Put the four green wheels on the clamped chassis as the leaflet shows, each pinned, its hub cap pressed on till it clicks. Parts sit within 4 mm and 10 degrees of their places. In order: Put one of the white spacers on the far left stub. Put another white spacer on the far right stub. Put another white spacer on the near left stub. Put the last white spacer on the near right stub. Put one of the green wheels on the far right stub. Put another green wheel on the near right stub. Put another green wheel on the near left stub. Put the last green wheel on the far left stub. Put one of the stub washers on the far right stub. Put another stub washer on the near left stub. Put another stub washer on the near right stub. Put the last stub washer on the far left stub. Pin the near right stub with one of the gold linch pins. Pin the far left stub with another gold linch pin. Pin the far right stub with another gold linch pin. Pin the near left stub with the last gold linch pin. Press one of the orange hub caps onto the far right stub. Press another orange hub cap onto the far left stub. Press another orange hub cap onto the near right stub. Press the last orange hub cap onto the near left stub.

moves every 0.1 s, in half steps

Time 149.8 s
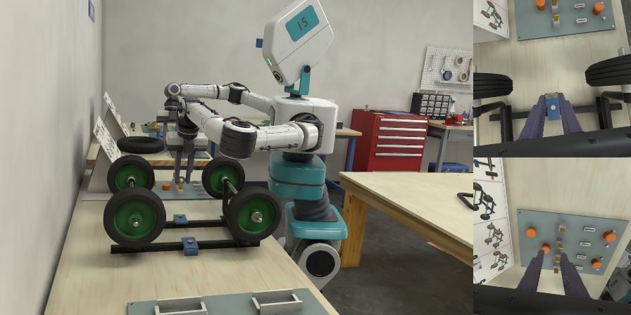C513 R438594686506595470598500522034e504530733 L462596586491597524595501531026e505543508

L510476396496498500500e567490444
L513476395e572488448
L515476396497500501500
L516478397496500503500
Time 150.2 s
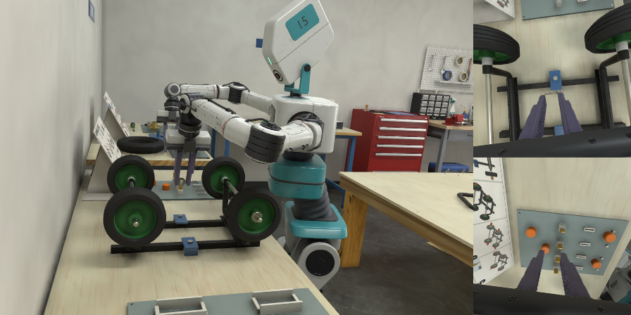C513 R438594686506595470598500522034e504529733 L466591562490597522595503531026e521541496

L518476398496500505500
L519476396497500505500
L521478397500500504500
L519482396500502504500
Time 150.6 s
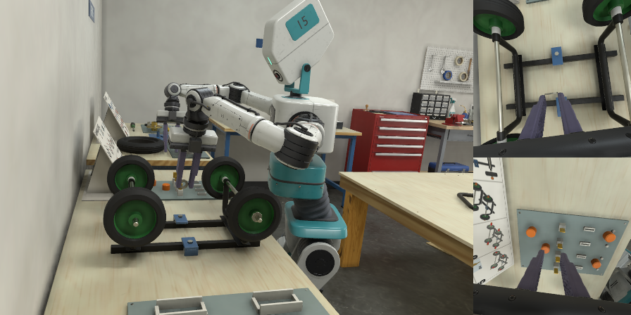C513 R438594686506595470598500522034e504529733 L470586540486597522595507531026e539542489

L519484396500502504500
L516486397499502506500
L513490395499502506500
L505498393500502504500
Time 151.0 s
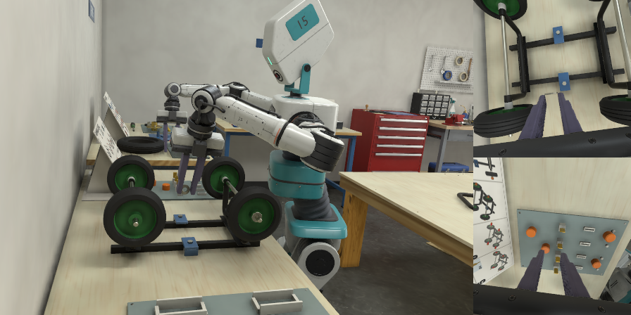C513 R438594686506595470598500522034e504529733 L473583516482596523595511529026e554542486

L496504394502502505500
L484512395499502506500
L471520399499502506500
L456530408500502504500
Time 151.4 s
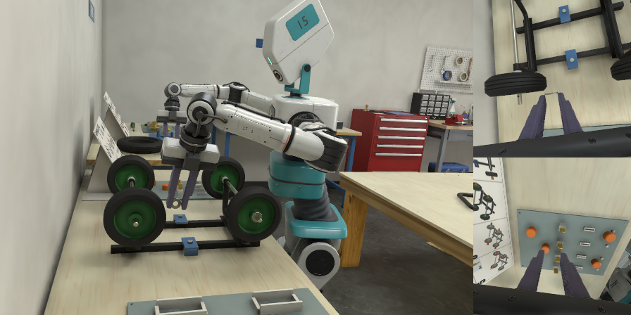C513 R438594686506595470598500522034e504529733 L469586494479594525595514527026e556542486

L443536415498502504500
L437540428498502504500
L434538439
Re500502500 L441534456498500504500e435498515
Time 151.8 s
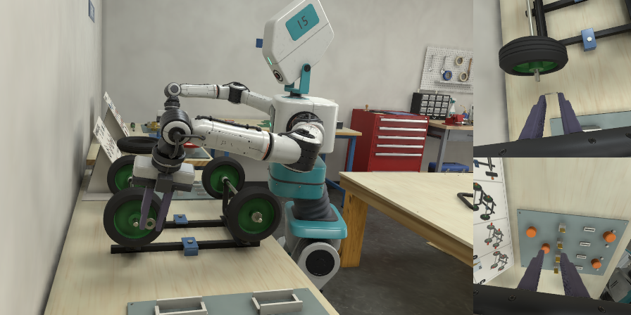C513 R438594686506595470598500522034e504529733 L457594480478594527595515526026e541543488

L454524476
L468512493
L482506514
L490502520
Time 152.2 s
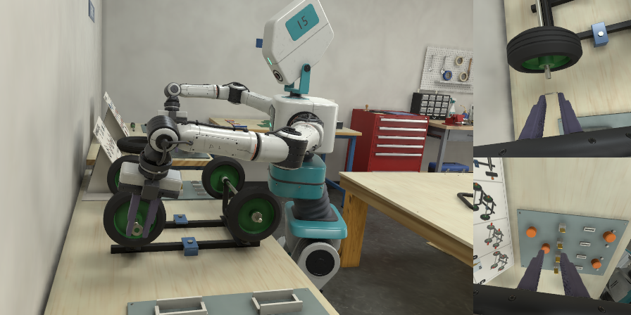C513 R438594686506595470598500522034e504529733 L450597478477594525595517526026e534543490

hold
hold
hold
L494498513
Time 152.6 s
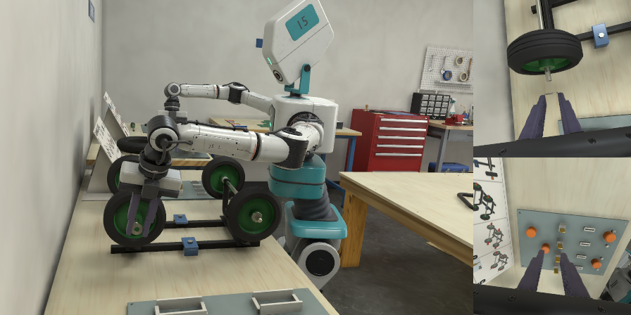C513 R438594686506595470598500522034e504529733 L450597479477594526595517526026e535543490

L490498526
L491498529
L493500523
L495500520
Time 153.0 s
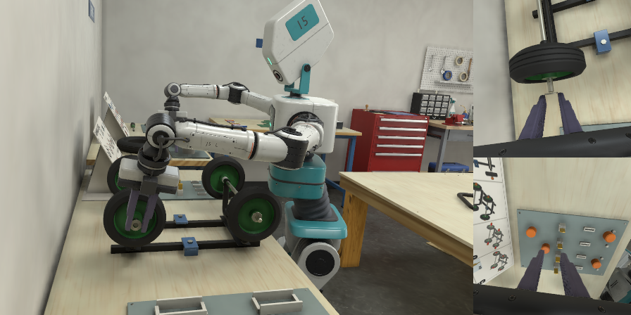C513 R438594686506595470598500522034e504529733 L448597485477594525595517526026e535543490

L496500518
L494500517
L494500517
L495500520
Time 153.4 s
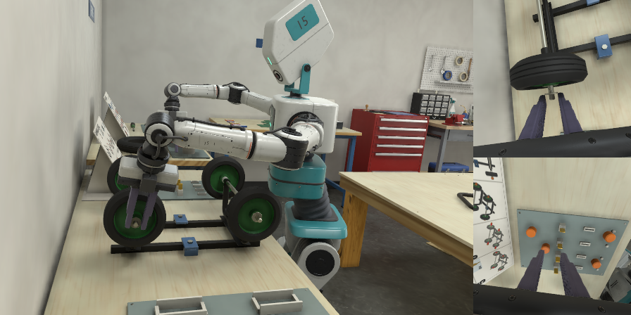C513 R438594686506595470598500522034e504529733 L447597489477594525595517526026e535543490

L495500520
L494500517
L496500513
L497500510
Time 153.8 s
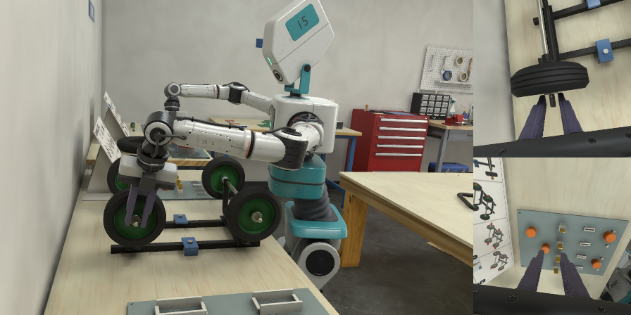C513 R438594686506595470598500522034e504529733 L446597492477594525595517526026e535543490

hold
hold
hold
R500500500500500500493 L499500506500500500510
L499500506500500500508
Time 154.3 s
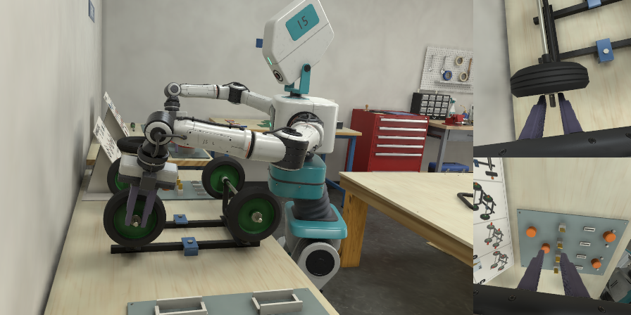C513 R438594686506595470598500522034e504529733 L446597492476594525595517526026e535543490

hold
hold
L500500500
R500500500
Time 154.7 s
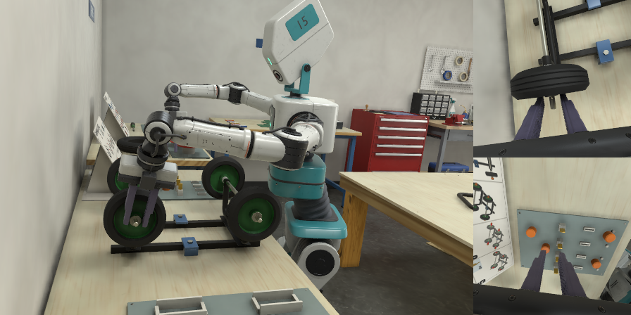C513 R438594686506595470598500522027e504529733 L446597492477594525595517526034e535543490

R501508503 L502492496
R504520511 L505476494
R509536518 L511456487
R515550525500498500500 L518436480
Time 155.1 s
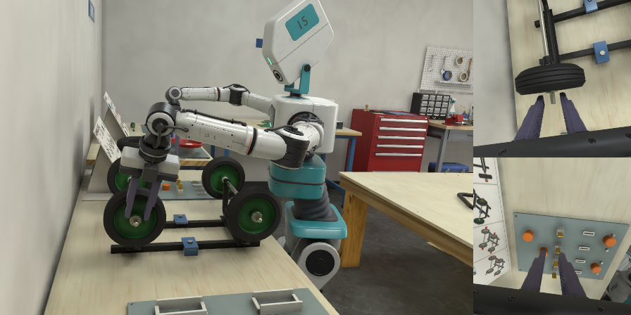C513 R439600689507595470597500522027e505531735 L447590490476594525595517526034e535542490

R517558530501496498500 L519426485499502502500
R513560528500494500500e509518513 L515426501
R510552520499494502500 L508434526501502498500
R505538509 L501448554502502496500
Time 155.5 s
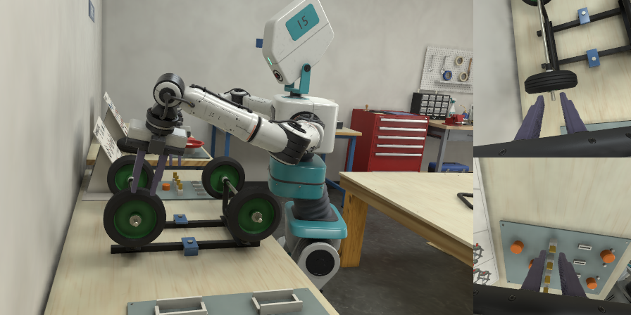C513 R442612694508595470596501526027e507536738 L450574493476594526595517525034e535539490

R501524503500498500500 L495470575501500494500
L490488590503500490500
R500502500 L486508598504500491500e475494510
L486526598503498493500e486498506
